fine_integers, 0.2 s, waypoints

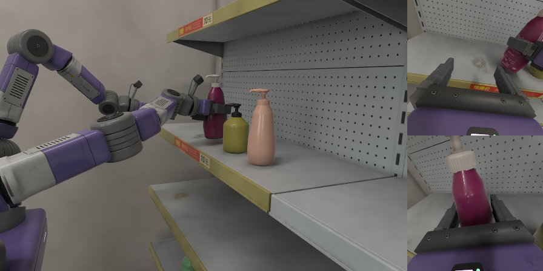R 721 229 429, 92 36 -14, 36 -93 0, 68. L 573 381 398, 98 0 -21, 0 -100 0, 94. Camera 256 -774 534, 37 91 -18, 93 -37 1
72051,22884,42882,-21643,-3981,-18844,6811,57302,38119,39798,24401,-36,19748,9383

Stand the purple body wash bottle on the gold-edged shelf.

72376,22927,41459,-21653,-4022,-18880,6209,57228,38095,39855,24389,-46,19760,9400
